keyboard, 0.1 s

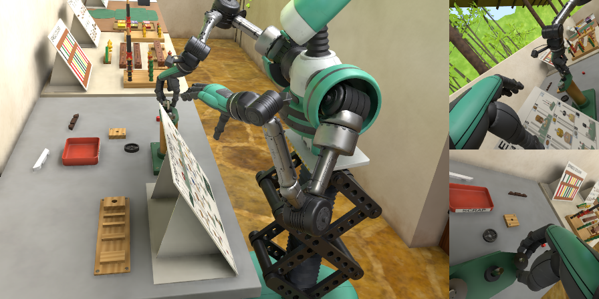R -151 528 1332, 0 100 -2, -80 1 61, 23, tips 10 27 124, 24 66 125, 6 64 124, -9 41 58, -21 40 52. L -19 419 982, -40 80 45, 53 60 -60, 96, tips 15 12 123, 21 -106 124, 4 -106 125, -13 -107 122, -28 -104 102. Base. Camera 1536, 3 46 89, 100 -7 0

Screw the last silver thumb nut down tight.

R> d1 e12 l1 x16 thumb 2 -1 1 middle 0 2 0 ring -1 1 0 little 0 1 -1
